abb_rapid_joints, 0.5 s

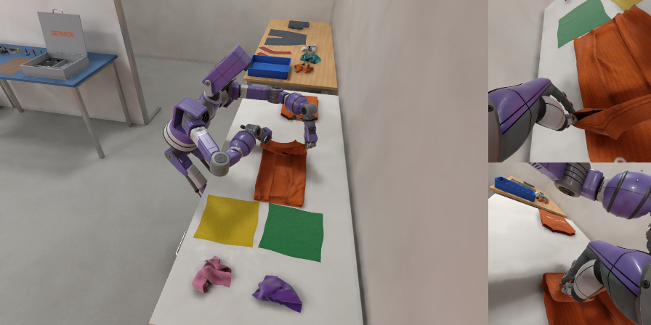R joints 104 38 -81 126 -112 47 -155, 390 72 927, -6 27 -96, 38 90 23, 0, tips 15 35 124, 21 49 125, 3 48 126, -13 47 122. L joints 113 29 -75 68 82 -75 -20, 643 132 928, -6 26 -96, -57 78 25, 0, tips 19 -47 123, 22 -60 125, 2 -47 125, -13 -49 122. Torso joints 372. Base. Camera 833 -1249 1956, -30 69 -66, 91 41 2
T_ROB_R: MoveAbsJ [103.5,38.3,-80.8,126.3,-111.7,46.7,-155.3], vmax, fine, tool0;
T_ROB_R: g_MoveTo 0.0;
T_ROB_R: Set_thumb [14.7,35.2,123.9];
T_ROB_R: Set_index [21.4,48.6,125.1];
T_ROB_R: Set_middle [3.0,47.9,125.7];
T_ROB_R: Set_ring [-12.9,47.2,121.8];
T_ROB_L: MoveAbsJ [113.4,29.2,-74.7,67.7,81.5,-75.3,-19.8], vmax, fine, tool0;
T_ROB_L: g_MoveTo 0.0;
T_ROB_L: Set_thumb [18.6,-47.3,123.1];
T_ROB_L: Set_index [22.1,-59.8,124.7];
T_ROB_L: Set_middle [2.3,-47.1,124.9];
T_ROB_L: Set_ring [-12.7,-49.3,121.7];
Set_torso [372.2];
Set_base [0.0,0.0,0.0];

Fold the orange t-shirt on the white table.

T_ROB_R: MoveAbsJ [103.6,38.1,-80.8,126.2,-111.8,46.8,-155.2], vmax, fine, tool0;
T_ROB_R: Set_thumb [19.6,70.0,106.6];
T_ROB_R: Set_index [18.4,26.9,113.7];
T_ROB_R: Set_middle [5.5,35.7,118.5];
T_ROB_R: Set_ring [-12.8,47.0,121.8];
T_ROB_L: MoveAbsJ [113.4,29.3,-74.7,67.7,81.6,-75.3,-19.8], vmax, fine, tool0;
T_ROB_L: g_MoveTo 0.5;
T_ROB_L: Set_thumb [19.9,-78.5,104.1];
T_ROB_L: Set_index [20.2,-41.4,117.0];
T_ROB_L: Set_middle [5.5,-36.4,118.6];
T_ROB_L: Set_ring [-12.7,-49.4,121.7];
Set_base [17.9,-76.6,0.1];
